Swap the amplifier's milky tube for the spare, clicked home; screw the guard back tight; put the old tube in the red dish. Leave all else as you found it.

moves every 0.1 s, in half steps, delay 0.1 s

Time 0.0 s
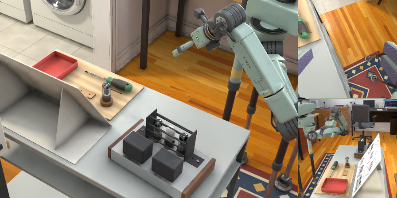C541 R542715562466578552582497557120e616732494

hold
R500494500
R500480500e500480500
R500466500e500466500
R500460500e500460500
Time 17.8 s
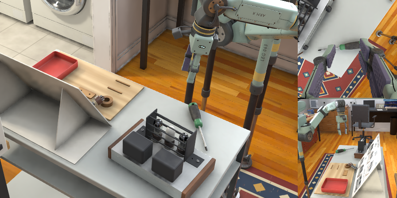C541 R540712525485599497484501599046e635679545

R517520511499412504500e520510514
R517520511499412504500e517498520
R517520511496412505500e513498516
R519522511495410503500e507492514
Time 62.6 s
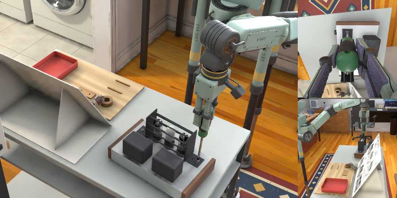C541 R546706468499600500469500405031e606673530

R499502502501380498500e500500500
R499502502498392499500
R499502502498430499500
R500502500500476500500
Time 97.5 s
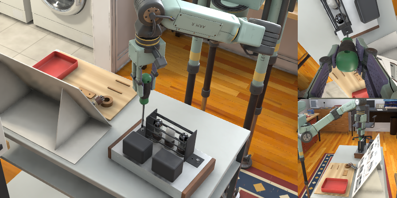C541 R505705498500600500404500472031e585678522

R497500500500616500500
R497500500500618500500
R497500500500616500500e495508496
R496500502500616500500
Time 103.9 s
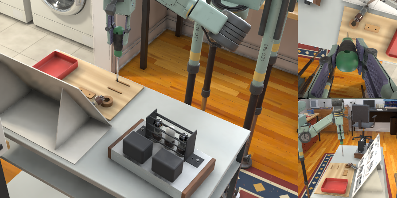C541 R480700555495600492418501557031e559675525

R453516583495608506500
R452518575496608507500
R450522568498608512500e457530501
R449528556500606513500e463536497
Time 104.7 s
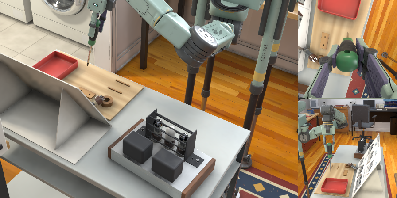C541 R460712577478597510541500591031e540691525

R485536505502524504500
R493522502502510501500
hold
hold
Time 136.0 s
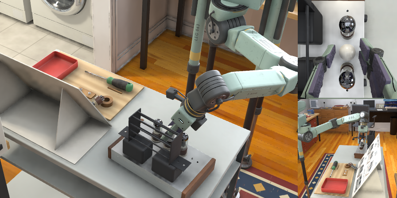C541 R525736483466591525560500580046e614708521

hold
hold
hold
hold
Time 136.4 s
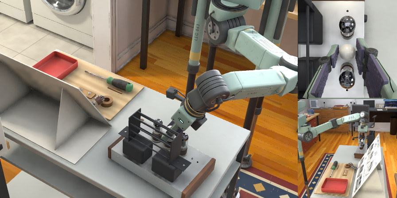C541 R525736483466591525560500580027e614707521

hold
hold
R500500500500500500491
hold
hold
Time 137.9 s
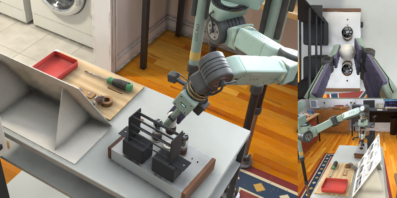C541 R525717484466591525560500580026e610697521

R462444541497510495500
R441468560495514493500
R430490569494516495500e461474496
R425502573494518495500
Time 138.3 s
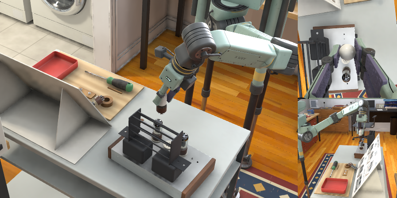C541 R513709495473593525568500574026e602690520

R424510574494518495500
R422510573494518495500
R421512572494518495500
R421514572494518495500
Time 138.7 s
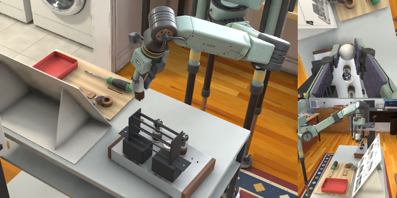C541 R494712513482596523578500563026e589687519

R423514571492516494500
R423514571491516495500
R422516573493518496500
R423516568493518496500
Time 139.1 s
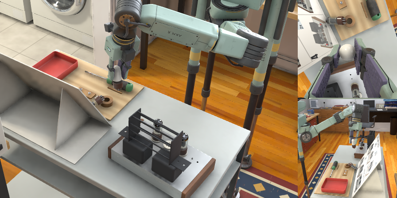C541 R480715527488597520585500553026e573684519

R423514568493518496500
R425514570493518496500
R423514571491516498500
R422514570491516498500
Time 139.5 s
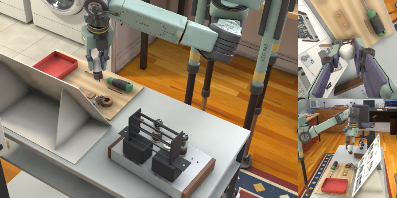C541 R461718544494599514592499540026e553682523

R422512570491518498500e411488540
R423512568491518498500
R422512570490518499500
R422512570490518499500
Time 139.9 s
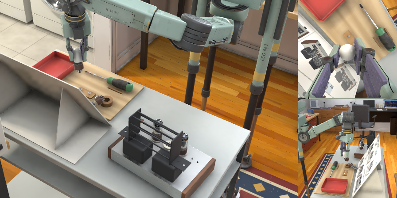C541 R444721559498600509596499527026e533681533

R423514571490516499500
R422518573490516499500
R427528567492516501500
R435536558492516501500
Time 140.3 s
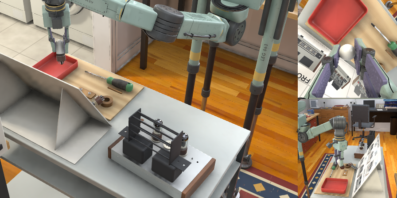C541 R430725572500600503599499517026e515683548

R456540539
R479538519499504502500
R492524503499502502500
R498508499
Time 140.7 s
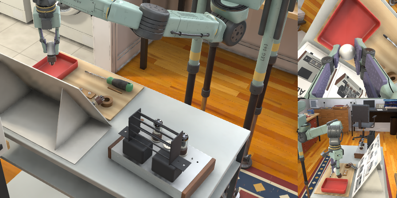C541 R423732578500600500599500512026e508687553

hold
hold
R501522498502500501508
R501544498
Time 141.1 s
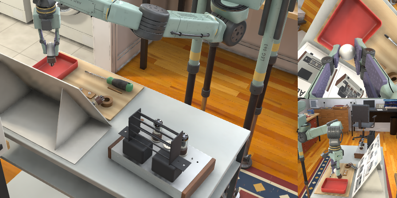C541 R423734578500600500599500512026e509688552

R501554498
R502552501
R500542513
R498530527
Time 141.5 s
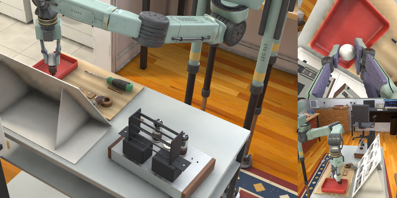C541 R423745579500600500599500512026e509692549

R497528534
R497532531
R496536526
R497532516
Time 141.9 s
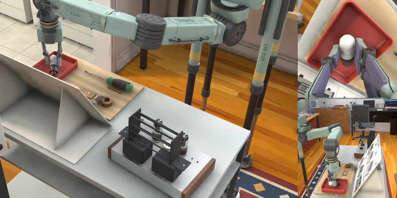C541 R423751585499600500599501512027e506695551

R499522507
hold
hold
R500502500500502500513
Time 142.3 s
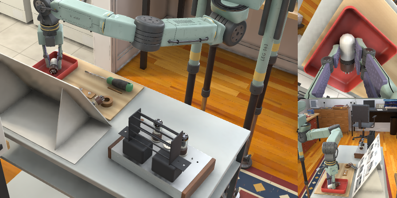C541 R423754586499600500599501512027e506696551

hold
hold
hold
hold
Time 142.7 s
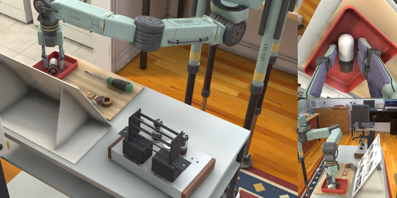C541 R423754586500600500599500511040e506696551

hold
R500488500
R500470500
R500458500
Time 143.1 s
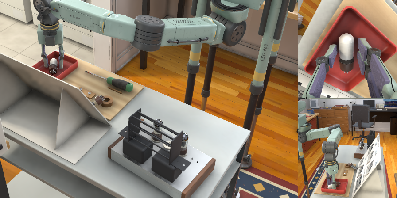C541 R423750586499600500599501511040e506695551

R501458498500498500500
R505462491501490498500
R515460479501478498500
R530460462500460500503
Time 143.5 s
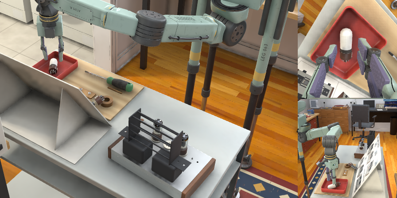C541 R424742584500600501598500519040e508691551

R543468447502440501500
R552476434504426501500
R555486426504422501500e568490439
R558492423504418501500e570498439
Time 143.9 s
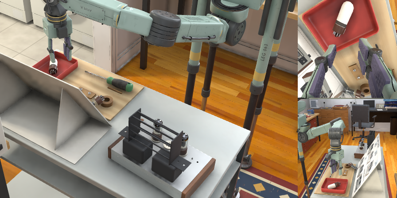C541 R436736569497600502571500570043e521686540

R559498422503416503500e575496443
R559500424502418501500e571508448
R559502424502416501500e571508453
R556506425502418501500
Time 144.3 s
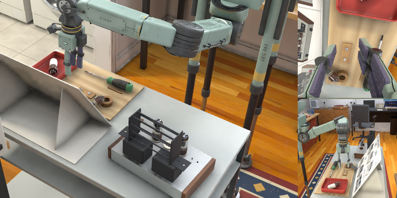C541 R448736554494600501524500597043e537687528

R558506423500420503500e572504464
R555506429500424503500e565516466
R550506435500430503500
R540506447499442502500
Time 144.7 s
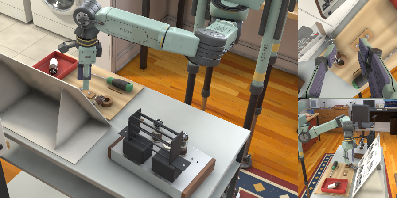C541 R459738539492600498467500595043e552687521

R528506464500460500500
R515504479500478500500
R505502491498490499500
R501500498
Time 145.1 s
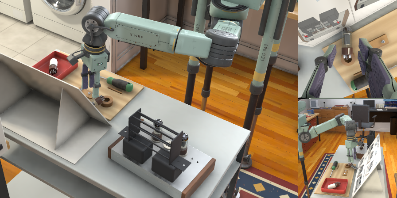C541 R463739533492600495448500586043e557686521

hold
hold
R499518502
R499536502
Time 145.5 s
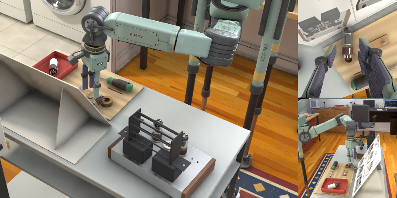C541 R463741534493600495449500586043e557686520

R500554503
R500558500
R500550500
R500536500
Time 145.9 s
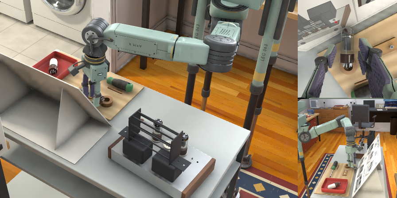C541 R463751534493600495449500586043e556691519

R502518501
hold
R500500500
R500500500500500500474
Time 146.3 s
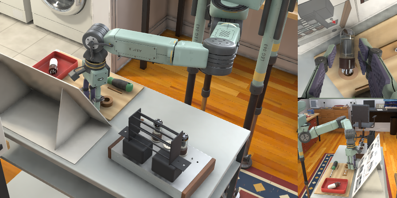C541 R464754534493600495449500586043e557692518

hold
R500500500
hold
hold
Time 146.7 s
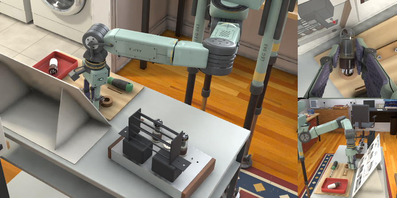C541 R464754534493600495449500586027e557692518

hold
hold
hold
R500486500
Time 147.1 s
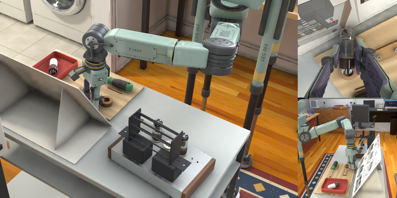C541 R463754534493600495449500586026e557692518

R503470503
R515452507
R531444510
R556460514500496500500e554484496
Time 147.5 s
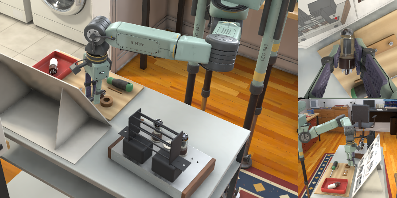C541 R468743535492600495448500586026e560688519

R579482515499492502500e572516483
R595498515499492502500e588522483
R603504515500490503500e599512492
R605506516499490502500e602506500
